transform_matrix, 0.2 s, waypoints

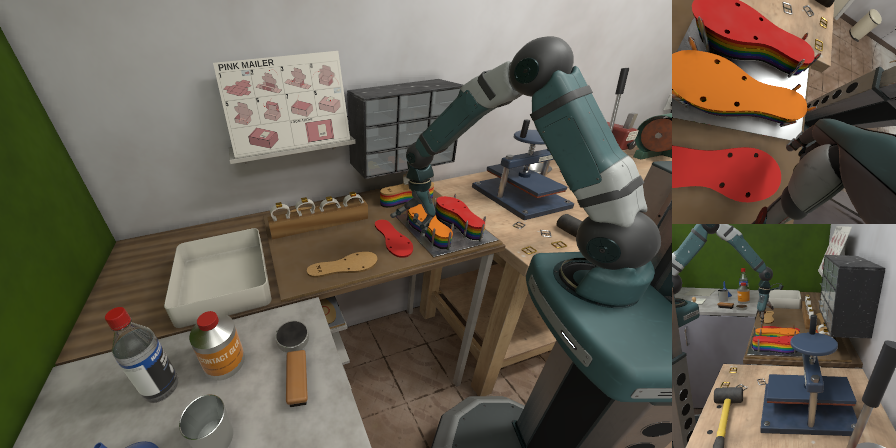R 358 -383 1010, 54 -7 -84, -81 22 -54, 70, tips 15 -11 123, 15 104 124, 6 44 74. Base. Camera 531 489 1581, 6 -84 -54, -100 -3 -6
matrix: -0.221 -0.812 0.540 0.358 -0.973 0.219 -0.068 -0.383 -0.063 -0.541 -0.839 1.010; gripper: 0.070; thumb: 0.015 -0.011 0.123; index: 0.015 0.104 0.124; middle: 0.006 0.044 0.074
base: 0.000 0.000 0.000

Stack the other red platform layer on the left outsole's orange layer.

matrix: -0.230 -0.899 0.374 0.369 -0.932 0.314 0.181 -0.398 -0.280 -0.307 -0.910 0.980; index: 0.015 0.105 0.124; middle: 0.006 0.043 0.073
base: 0.000 0.000 -0.001
